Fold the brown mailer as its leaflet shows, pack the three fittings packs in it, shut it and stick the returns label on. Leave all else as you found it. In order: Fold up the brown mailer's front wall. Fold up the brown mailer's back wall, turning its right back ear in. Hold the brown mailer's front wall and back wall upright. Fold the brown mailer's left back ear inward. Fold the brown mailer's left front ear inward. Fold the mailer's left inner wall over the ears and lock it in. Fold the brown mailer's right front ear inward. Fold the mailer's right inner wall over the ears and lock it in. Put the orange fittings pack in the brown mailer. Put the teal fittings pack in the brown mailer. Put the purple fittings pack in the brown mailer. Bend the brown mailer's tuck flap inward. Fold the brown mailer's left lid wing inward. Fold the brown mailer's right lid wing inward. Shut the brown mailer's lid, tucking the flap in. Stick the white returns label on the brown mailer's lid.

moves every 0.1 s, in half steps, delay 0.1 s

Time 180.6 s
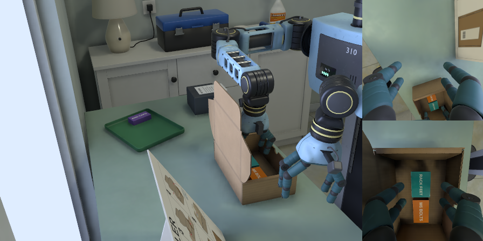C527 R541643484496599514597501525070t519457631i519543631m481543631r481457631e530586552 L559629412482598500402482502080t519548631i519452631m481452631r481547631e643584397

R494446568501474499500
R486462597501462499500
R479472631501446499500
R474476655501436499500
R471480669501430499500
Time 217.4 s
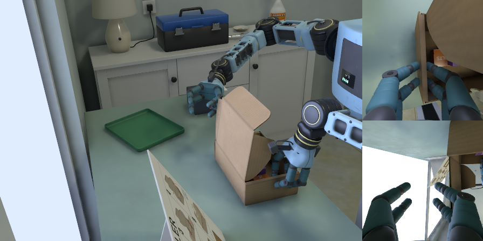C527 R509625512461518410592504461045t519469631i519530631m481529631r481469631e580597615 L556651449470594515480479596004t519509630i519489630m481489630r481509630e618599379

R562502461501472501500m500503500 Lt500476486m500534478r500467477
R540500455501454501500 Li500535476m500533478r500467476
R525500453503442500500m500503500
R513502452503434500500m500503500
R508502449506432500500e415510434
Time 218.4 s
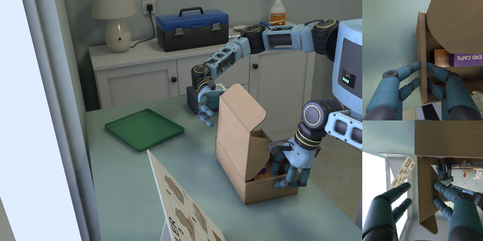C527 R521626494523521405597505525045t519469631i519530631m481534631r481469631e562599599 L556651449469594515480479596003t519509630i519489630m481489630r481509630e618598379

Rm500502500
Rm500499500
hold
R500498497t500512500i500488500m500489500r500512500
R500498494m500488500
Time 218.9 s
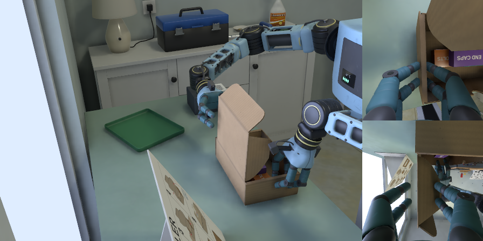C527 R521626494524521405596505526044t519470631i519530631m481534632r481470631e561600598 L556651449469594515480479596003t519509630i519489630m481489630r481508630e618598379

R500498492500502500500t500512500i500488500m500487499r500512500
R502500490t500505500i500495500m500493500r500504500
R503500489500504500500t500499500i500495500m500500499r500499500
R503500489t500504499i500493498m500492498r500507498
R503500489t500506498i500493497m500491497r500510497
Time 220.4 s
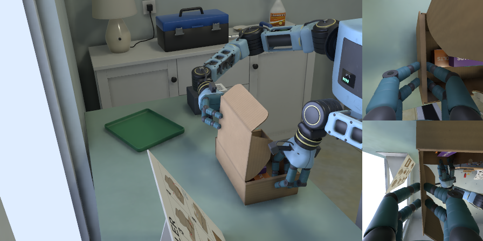C527 R521625490521521404597505522001t519491628i519508628m481511628r481492628e561600597 L556651449469594515480479596003t519509630i519489630m481489630r481508630e618598379

R500500500m500492497r500508497
Rt500506498i500489495m500493497r500507497
Rt500504499i500492497m500495498r500505498
Ri500493497m500497499r500503499
Rt500503499i500494498m500498499r500502499
R501500501t500502500i500496499m500499500r500501500 Lt500482491i500528484m500527485r500474484
R502500523500502500500t500501500i500498500m500499500r500501500 Lt500494498i500510496m500510496r500490496
R501500548500504500500t500499500i500501500m500501500r500499500 Lt500501500i500499500m500499500r500501500
R494498576500508500500t500497500i500503500m500503500r500497500 Lt500503500i500497500m500497500r500503500
R485500596500510500500t500495499i500504499m500505499r500496499 Lt500504500i500494500m500495500r500504500
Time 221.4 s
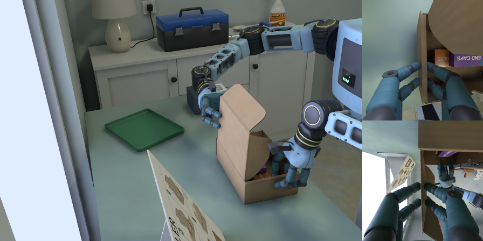C527 R521626493520521404598505522004t519490630i519510630m481512629r481490629e562600599 L556651449469594515481478596005t519511631i519489630m481488630r481510631e618598379

R470510601500508500500t500481501i500518501m500518501r500482501 Lt500517500i500481501m500481501r500518500
R458518599m500516501r500481501 L504496499t500522499m500480500r500520500
R446526588503500500500i500514501m500511502r500485502 L507476493t500514500m500487501r500515500
R439530573506496500500r500493501e477500478 L510450488
R435528544513496499500m500502501e462500462 L515418481501494499500r500502500
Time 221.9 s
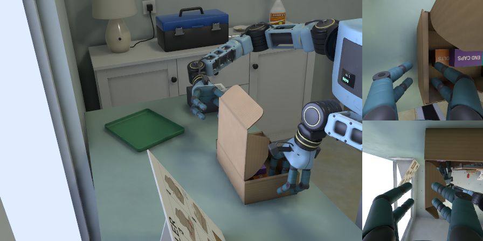C527 R514628512516521403598505517040t519471631i519527631m481529630r481472630e568599606 L556651449470594515480478596043t519531630i519472631m481470631r481529631e619598379

R429524514523498501500i500502500e451494447 L518396475503486497500t500499500i500499500
R420522481534500501500r500499500e436486425 L514378471507472493500
R413524455544500503500e429480402 L510368469510456491500
R425526439544500503500 L504362469513446485500e496446501
R443526427542500505500 L501360469513440485500
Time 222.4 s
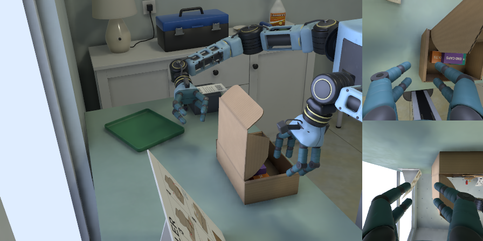C527 R499634515518536408598502520044t519470631i519530631m481530631r481470631e558598595 L559631444470594514468476592045t519531631i519470631m481469631r481530631e622591377

R475532411535498506500 L500362470513440485500
R500538397531496507500 L500370476513440485500
R519544382528494507500 L495388486512444486500
R525546376525494507500 L486408497509448486500
R526544386522494507500 L472432517508450488500
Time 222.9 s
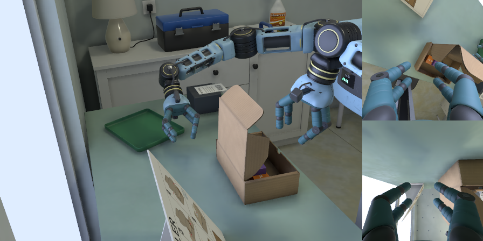C527 R493642497519557420597500523044t519470631i519530631m481530631r481470631e550595577 L558605439474596512432474568045t519531631i519470631m481469631r481530631e619581379

R522538406518496505500 L459450535503448486500
R517524438513498505500 L441466560502442485500e412454567
L426478579499436482500e407436588
L413484594499430479500e405430609
L407488602499428479500e411428625
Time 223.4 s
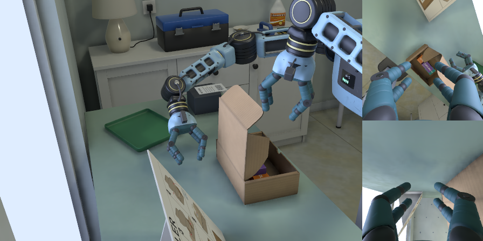C527 R497649480519567428597500525044t519470631i519530631m481530631r481470631e547595565 L547594447483598506407482532045t519531631i519470631m481469631r481530631e600569394

L405488601499426479500e418438641
L407490597499428482500e426458650
L420492585499436484500
L435492571499448487500
L460496545499466493500
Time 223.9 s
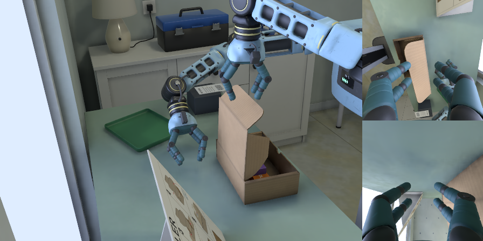C527 R497649480519567428597500525044t519470631i519530631m481530631r481470631e547595565 L530592465497600500401497489045t519531631i519470631m481469631r481530631e587561417

L481498523
L495500507501494501500
hold
hold
hold
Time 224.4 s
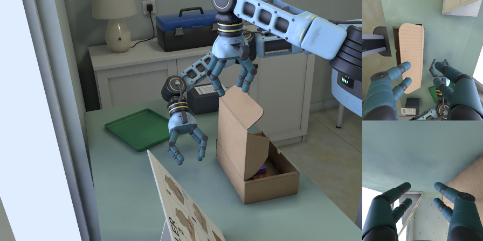C527 R497649480519567428597500525044t519470631i519530631m481530631r481470631e547595565 L525592470500600500403500474045t519531631i519470631m481469631r481530631e584560427

hold
hold
L503498497
R504498502
hold
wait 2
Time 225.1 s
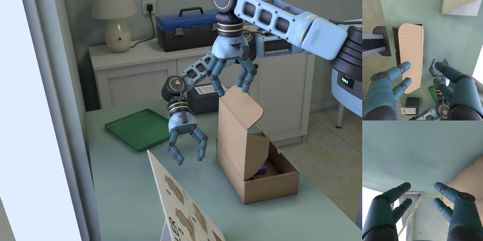C527 R497649480519567428597500525044t519470631i519530631m481530631r481470631e547595565 L525592470500600500403500474045t519531631i519470631m481469631r481530631e584560427

R506502495t500494500i500506500m500506500r500494500 L508522503500504500500
R509504489t500482500i500518500m500518500r500482500 L515544508500506500500
R511506485t500471500i500529500m500529500r500471500 L531556510500506500500
R512508483t500473501i500527501m500527501r500473501 L546552512
R513508482500502500500t500484500i500521500m500521499r500479499 L565546514
R515506484t500491499 L574544516
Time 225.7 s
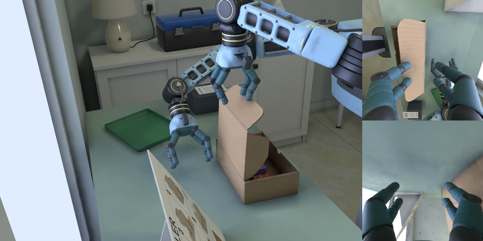C527 R498650478519567428597500525096t519442632i519555632m481555632r481445632e547596564 L528599472500600500403500477045t519531631i519470631m481469631r481530631e584563422

R512506483 L580546516
R512506483500502500500 L577548516
R512508483 L574550516
R513508485500502500500 L569554513
R512508483 L563556512m500499500
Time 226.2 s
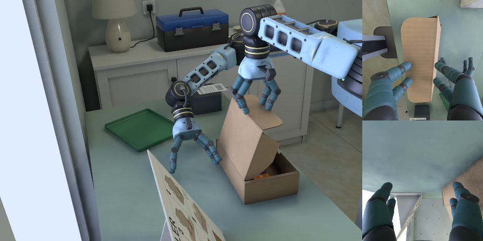C527 R500652475518567428597500524112t519434631i519566631m481566631r481434631e547596564 L543609475499600500403499477044t519531631i519470631m481470631r481530631e586566413

R512508483500502500500 L556562511500502500500
R509508483 L537570507497500508500t500502501
R509510483500502500500 L518574502495500518500t500504501m500502499r500504501
R516508488 L506568500493500534500t500504502r500505502
R524506491 L499562499491500546500t500506502i500504499
